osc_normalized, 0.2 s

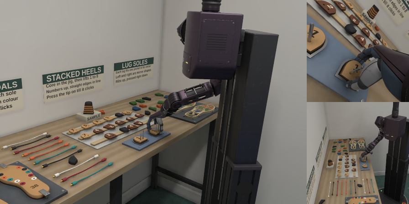R 171 -314 26, 0 0 -100, 73 -68 0, 52, tips 13 6 104, 20 71 106, 5 70 105, -9 36 47, -18 35 43. Base. Camera 363 1028 601, -12 -95 -30, -99 11 5

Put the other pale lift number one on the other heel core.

[0.000, 0.000, 0.000, 0.000, 0.000, 0.000, -0.67, 0.000, -0.035, 0.000, 0.000, 0.037, 0.000, 0.000, 0.050, 0.000, 0.004, -0.011, 0.015, -0.003, 0.005, 0.008, 0.000, 0.000, 0.000]
